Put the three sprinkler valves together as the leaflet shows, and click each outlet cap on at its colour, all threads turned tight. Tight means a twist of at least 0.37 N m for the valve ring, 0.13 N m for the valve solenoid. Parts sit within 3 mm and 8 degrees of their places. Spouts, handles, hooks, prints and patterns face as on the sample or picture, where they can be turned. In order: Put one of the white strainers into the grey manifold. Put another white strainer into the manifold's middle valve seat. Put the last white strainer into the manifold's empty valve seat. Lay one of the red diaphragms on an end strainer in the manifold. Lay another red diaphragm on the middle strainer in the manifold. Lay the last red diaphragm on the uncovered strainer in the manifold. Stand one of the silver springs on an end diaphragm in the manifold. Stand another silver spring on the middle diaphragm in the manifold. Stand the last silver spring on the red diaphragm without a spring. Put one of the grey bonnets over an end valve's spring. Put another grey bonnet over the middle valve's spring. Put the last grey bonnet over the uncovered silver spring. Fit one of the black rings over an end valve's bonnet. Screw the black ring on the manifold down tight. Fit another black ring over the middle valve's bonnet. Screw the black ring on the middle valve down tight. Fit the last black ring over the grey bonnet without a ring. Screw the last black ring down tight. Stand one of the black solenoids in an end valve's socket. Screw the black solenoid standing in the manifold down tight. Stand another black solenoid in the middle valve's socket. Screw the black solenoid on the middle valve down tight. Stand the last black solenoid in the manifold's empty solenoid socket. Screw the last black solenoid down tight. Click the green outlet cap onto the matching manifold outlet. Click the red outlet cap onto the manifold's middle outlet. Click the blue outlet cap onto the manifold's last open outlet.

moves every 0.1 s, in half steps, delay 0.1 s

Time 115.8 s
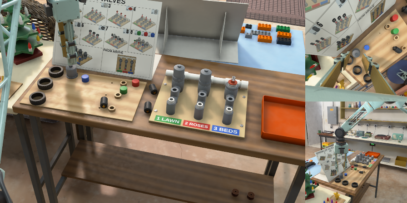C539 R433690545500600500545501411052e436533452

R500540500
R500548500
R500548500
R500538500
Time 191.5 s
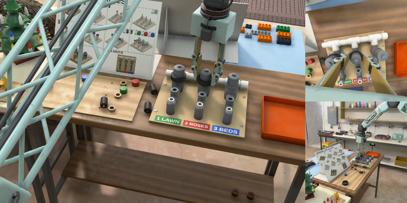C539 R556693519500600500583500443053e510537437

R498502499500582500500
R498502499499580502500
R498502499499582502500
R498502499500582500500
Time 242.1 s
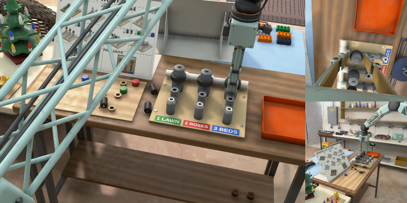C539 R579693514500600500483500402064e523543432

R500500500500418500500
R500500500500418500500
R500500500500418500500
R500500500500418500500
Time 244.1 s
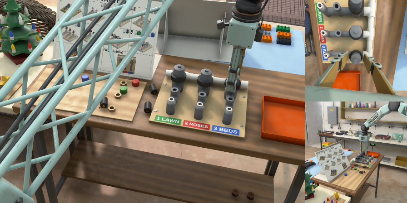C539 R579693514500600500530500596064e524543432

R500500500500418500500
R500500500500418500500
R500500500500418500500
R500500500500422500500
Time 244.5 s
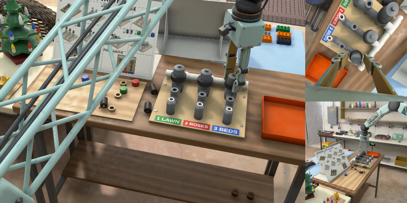C539 R579692514500600500470500595064e524544432

R500500500500434500500
R500500500500448500500
R500500500500472500500
hold
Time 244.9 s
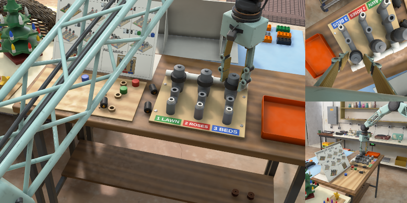C539 R579692514500600500432500573064e524544432

hold
R500500500500500500485
hold
hold
hold
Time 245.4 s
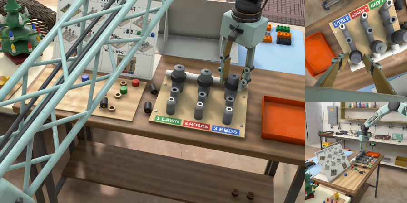C539 R579692514500600500431500572058e524544432

hold
hold
R500500500500508500494
R500500500500532500500
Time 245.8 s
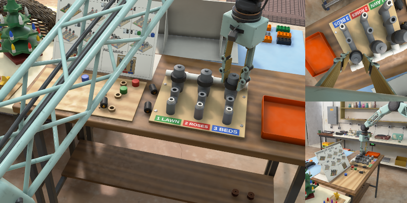C539 R580692514500600500431500572053e524544432

R500500500500556500500
R500500500500574500500
R500500500500580500500
R500500500500582500500
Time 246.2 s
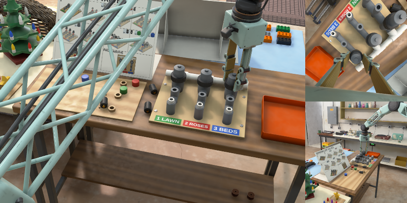C539 R580693514500600500468500595053e524544432

R499500502500582500500
R499500502500582500500
R499500502500582500500
R499500502500582500500
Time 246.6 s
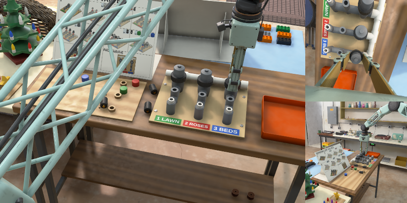C539 R580693513500600500527500596053e524544432

R499500502500582500500
R499500502500582500500
R499500502500582500500
R499502502500582500500
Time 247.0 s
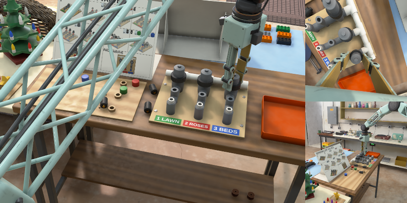C539 R580693513500600500577500564053e524543432

R499502502500582500500
R499502502500582500500
R499502502500582500500
R501502503500582500500
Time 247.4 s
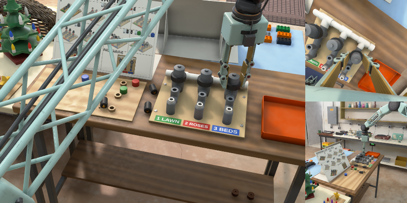C539 R579693513500600500600500509053e524543432

R501502503500582500500
R501502503500582500500
R501502503500582500500
R501502503500582500500
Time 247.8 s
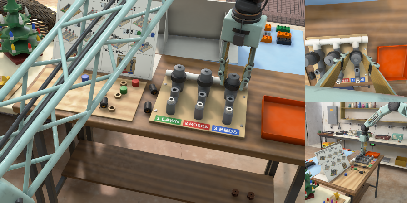C539 R579693513500600500587500451053e524543432

R501502503501582498500
R501502503501582498500
R502502501500582500500
R502502501500584500500
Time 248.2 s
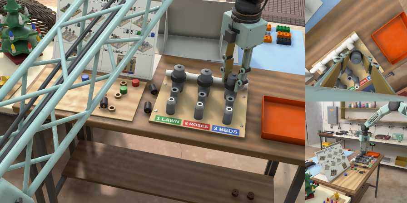C539 R579693513500600500544500410053e524543432

R502502501500582500500
R502502501500582500500
R502502501500582500500
R502502501500582500500
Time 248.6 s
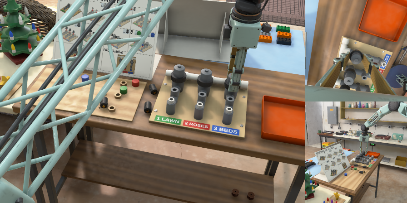C539 R579693514500600500485500401053e524543432

R502502501500582500500
R502502501500584500500
R500502500500582500500
R500502500500582500500
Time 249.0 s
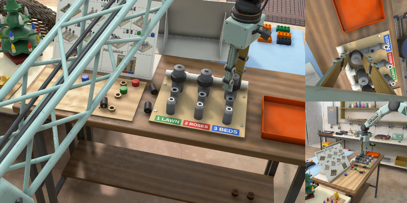C539 R579693514500600500432500427053e524543432

R500502500500582500500
R500502500500582500500
R500502500500582500500
R500502500500582500500
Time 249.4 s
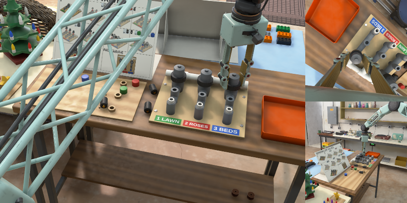C539 R579693514500600500402500478053e524543432

R500502500500580500500
R500502500500568500500
R500502500500550500500
R500502500500528500500
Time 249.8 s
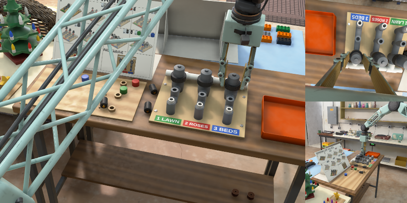C539 R579693514500600500405500531053e524543432

hold
hold
R500502500500500500510
hold
hold
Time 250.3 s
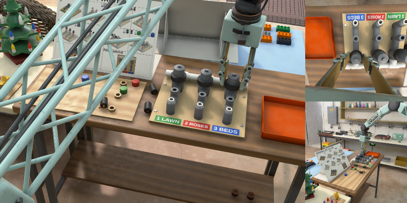C539 R579693514500600500408500539053e524543432

hold
R500500500500498500500
R500498500500482500500
R500498500500454500500
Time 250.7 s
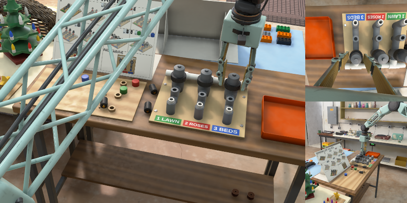C539 R579693514500600500408500539064e524544432

R500500500500432500500
R500500500500422500500
R500500500500420500500
R500500500500418500500
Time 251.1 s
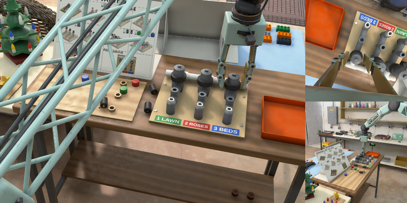C539 R579693514500600500400500497064e524544432

R500500500500418500500
R500500500500416500500
R500500500500418500500
R500500500500418500500
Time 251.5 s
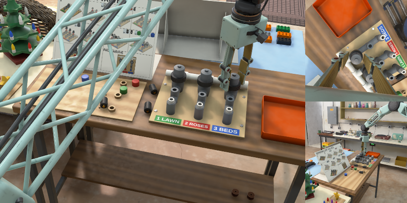C539 R579693514500600500420500440064e524543432

R500500500500418500500
R500500500500418500500
R500500500500418500500
R500500500498418499500
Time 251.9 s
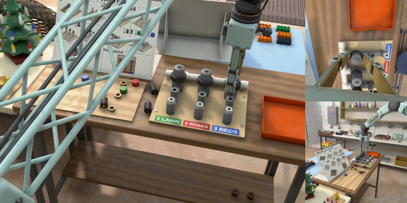C539 R579693514500600500468500405064e524543432

R500500500500418500500
R500500500500418500500
R501502498500418500500
R500500500500418500500
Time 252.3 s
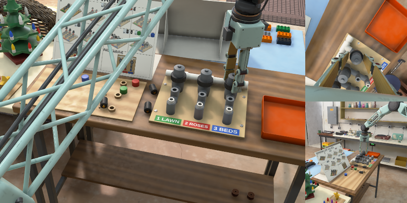C539 R579693514500600500527500404064e524544432

R500500500500418500500
R500500500500418500500
R500500500500418500500
R500500500500418500500
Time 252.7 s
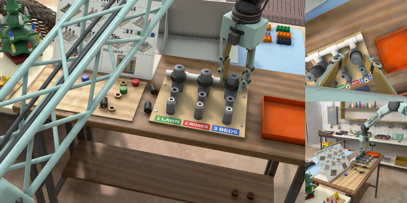C539 R579693514500600500577500437064e524544432

R500500500500418500500
R500500500500418500500
R500500500500418500500
R500500500500418500500
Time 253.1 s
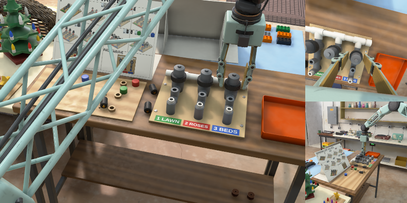C539 R579693514500600500600500492064e524544432

R500500500500418500500
R500500500500418500500
R500500500500420500500
R500500500500418500500
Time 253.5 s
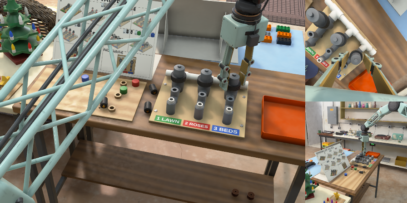C539 R579693514500600500587500550064e524544432

R500502500500418500500
R500500500500418500500
R500498500500418500500
R500500500500418500500
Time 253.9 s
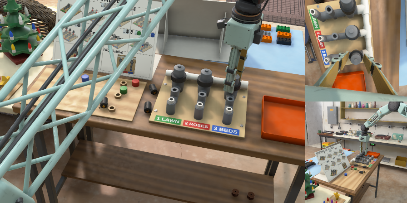C539 R579693514500600500544500590064e524544432

R500502500500418500500
R500500500500418500500
R500500500500418500500
R500500500500418500500
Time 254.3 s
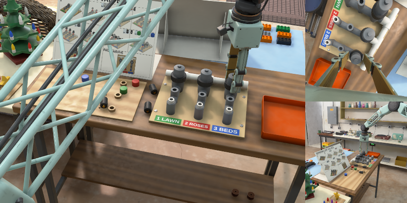C539 R579693514500600500484500599064e524544433

R500500500500426500500
R500500500500440500500
R500500500500460500500
hold
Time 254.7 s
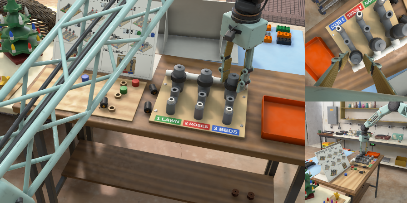C539 R579693514500600500436500577064e524544433

hold
R500500500502502501485
hold
R500500500500500500500
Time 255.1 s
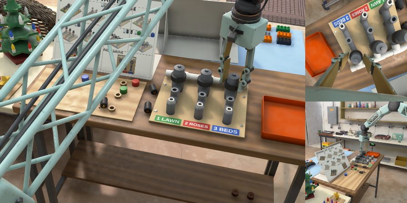C539 R579693514500600500431500572064e524544432

R500500500
hold
hold
R500500500500500500494
R500500500500518500500
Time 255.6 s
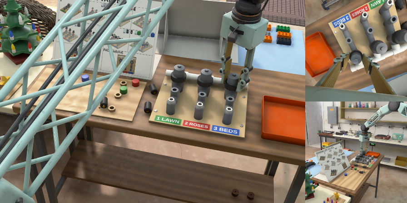C539 R579693514500600500431500572053e524544432

R500500500500546500500
R500500500500566500500
R500500500500578500500
R500500500500580500500
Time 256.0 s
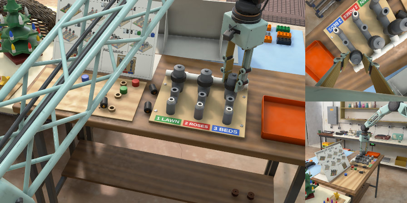C539 R580693514500600500454500589053e524544432

R500500500500582500500
R499500502500582500500
R499500502500582500500
R499500502500582500500
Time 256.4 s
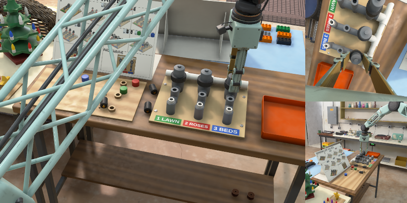C539 R580693514500600500511500599053e524544432

R500500500500582500500
R500500500500582500500
R499500502500584500500
R499500502500584500500
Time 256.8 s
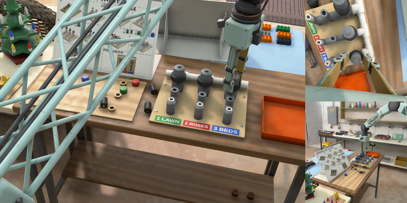C539 R579693513500600500565500576053e524544432

R499500502500582500500
R499500502500582500500
R499500502500582500500
R501500503500582500500
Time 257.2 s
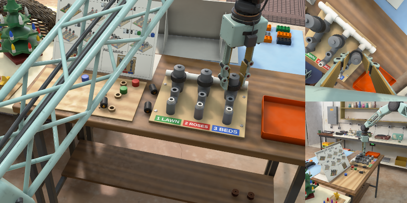C539 R579694513500600500597500524053e524544433

R502500501502582501500
R502500501503582499500
R501500503501582498500
R501500503500582500500
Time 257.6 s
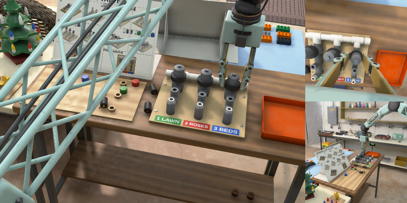C539 R579694513500600500594500465053e524544432

R501500503500582500500
R502500501501582498500
R502500501501582498500
R502500501500582500500
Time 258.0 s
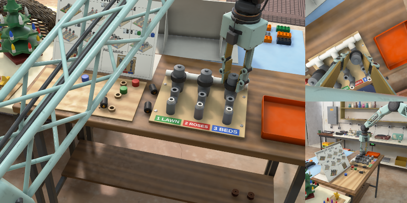C539 R579694513500600500558500418053e524544433

R502502501500582500500
R502502501500582500500
R502502501500584500500
R502502501500584500500
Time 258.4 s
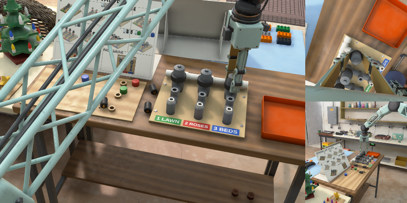C539 R579694514500600500501500400053e524544433

R500502500500582500500
R500502500500582500500
R500502500500582500500
R500502500500582500500
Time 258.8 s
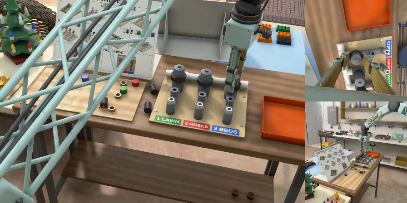C539 R579694514500600500444500417053e524544433

R500502500500582500500
R500502500500582500500
R500502500500582500500
R500502500500582500500
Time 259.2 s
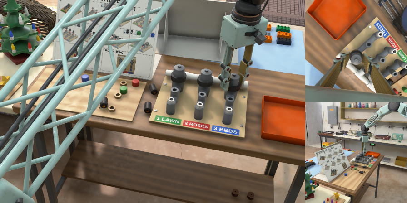C539 R579694514500600500407500464053e524544432

R500502500500582500500
R500502500500574500500
R500502500500562500500
R500502500500540500500
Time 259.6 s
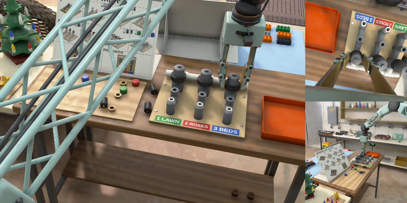C539 R579694514500600500402500521053e524544432

hold
hold
R500502500500500500510
hold
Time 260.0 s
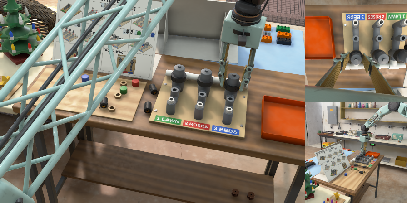C539 R579694514500600500408500538053e524544432

hold
hold
hold
hold
R500498500500494500500
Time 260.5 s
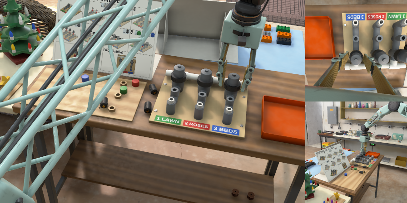C539 R579694514500600500408500538064e524544432

R500498500500470500500
R500500500500444500500
R500502500500426500500
R500500500500420500500
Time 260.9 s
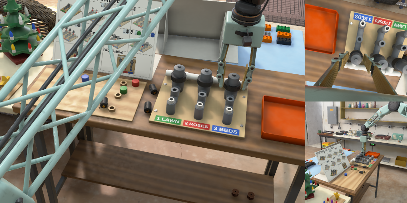C539 R579694514500600500401500512064e524544432

R500500500500418500500
R500500500500418500500
R500500500500418500500
R500500500500418500500
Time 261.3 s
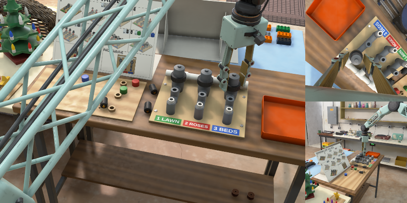C539 R579694514500600500411500453064e524544433

R500500500500418500500
R500500500500424500500
R500500500500436500500
R500500500500458500500
